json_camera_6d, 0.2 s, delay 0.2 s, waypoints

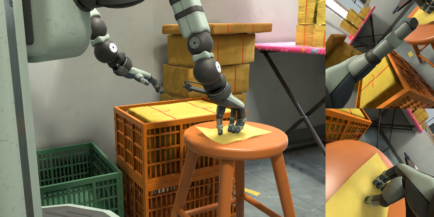R 190 58 1032, 2 97 23, 83 -15 54, 27, tips 13 5 105, 18 45 105, 4 46 105, -11 47 102. L -54 -35 1175, 17 93 32, -82 31 -48, 81, tips 103 -4 29, 19 -101 99, 3 -105 102, -11 -101 98. Camera 748, -2 -98 -22
{"right": {"position": [0.190, 0.058, 1.032], "rotation": [-0.562, -0.176, 0.808, 0.827, -0.146, 0.543], "gripper": 0.027, "thumb": [0.013, 0.005, 0.105], "index": [0.018, 0.045, 0.105], "middle": [0.004, 0.046, 0.105], "ring": [-0.011, 0.047, 0.102]}, "left": {"position": [-0.054, -0.035, 1.175], "rotation": [0.545, 0.180, -0.819, -0.821, 0.311, -0.479], "gripper": 0.081, "thumb": [0.103, -0.004, 0.029], "index": [0.019, -0.101, 0.099], "middle": [0.003, -0.105, 0.102], "ring": [-0.011, -0.101, 0.098]}}

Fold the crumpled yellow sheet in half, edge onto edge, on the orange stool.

{"right": {"position": [0.190, 0.061, 1.032], "rotation": [-0.555, -0.185, 0.811, 0.831, -0.146, 0.536], "gripper": 0.028, "thumb": [0.013, 0.005, 0.104], "index": [0.018, 0.045, 0.106], "middle": [0.004, 0.046, 0.105], "ring": [-0.011, 0.047, 0.102]}, "left": {"position": [-0.049, -0.031, 1.165], "rotation": [0.546, 0.180, -0.818, -0.821, 0.311, -0.479], "gripper": 0.081, "thumb": [0.104, -0.004, 0.029], "index": [0.019, -0.100, 0.099], "middle": [0.003, -0.104, 0.102], "ring": [-0.012, -0.100, 0.098]}}
